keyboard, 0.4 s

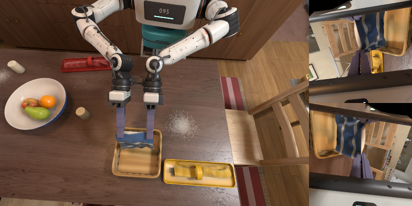R -119 541 126, -5 59 -81, -4 -81 -59, 3. L -9 542 120, -5 59 -81, 3 81 59, 3. Base. Camera 754, 2 90 43, 100 -2 0

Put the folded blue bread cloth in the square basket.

R> a2 f10 s39 k4 z3 L> a2 f10 s40 k5 z2
